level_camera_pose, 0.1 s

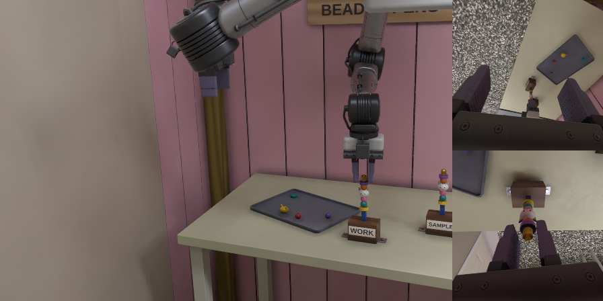R 318 487 1358, 0 100 0, 96 0 -29, 26. L -41 244 1376, 0 100 0, 28 0 96, 94. Base. Camera 665, -2 28 96, 100 6 0
R580622590500600500596500471026 L490561594500600500528500596094 B500500500

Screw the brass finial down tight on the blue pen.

R579622590500600500598500518026
